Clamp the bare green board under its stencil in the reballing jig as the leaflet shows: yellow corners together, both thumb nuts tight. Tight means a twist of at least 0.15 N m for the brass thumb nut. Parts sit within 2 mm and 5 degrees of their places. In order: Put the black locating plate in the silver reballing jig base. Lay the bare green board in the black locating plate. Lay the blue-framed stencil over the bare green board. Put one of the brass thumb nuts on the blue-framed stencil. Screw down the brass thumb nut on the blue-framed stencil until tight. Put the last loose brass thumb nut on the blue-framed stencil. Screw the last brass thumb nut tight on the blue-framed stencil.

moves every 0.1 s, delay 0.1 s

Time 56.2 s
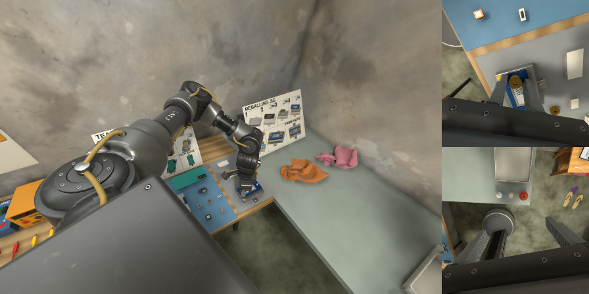C545 R637571234500600500569500428110e608485178 L522671355500600500491501600030e474569374 E546544

L499500500500435501500
L500500500500435501500
L500500500500435500500
L500500500500435500500e496508499
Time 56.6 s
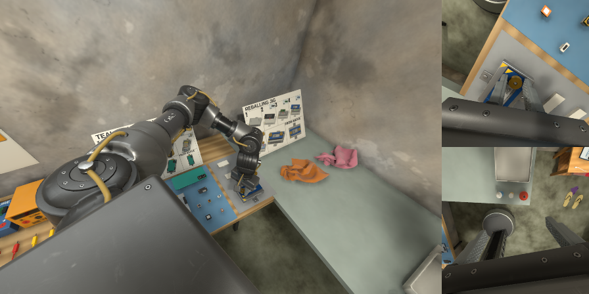C545 R637570234500600500569500428110e608485178 L522671355500600500417500556030e472573374 E546544

L500500500500435500500
L500500500500435501500
L500500500500435500500
L500500500500435500500e497506499
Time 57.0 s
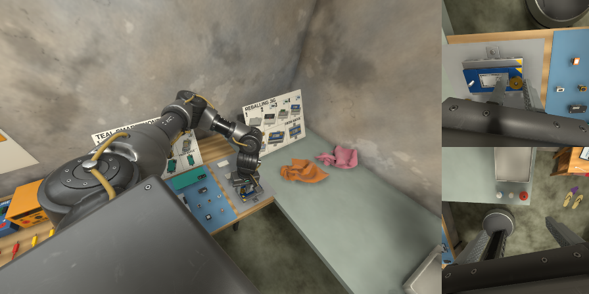C545 R637570234500600500569500428110e608485178 L522671355500600500405500469030e470576373 E546544

L500500500500435500500
L499500500500435501500e502498500
L500500500500436500500
L501499500500435500500e500500500
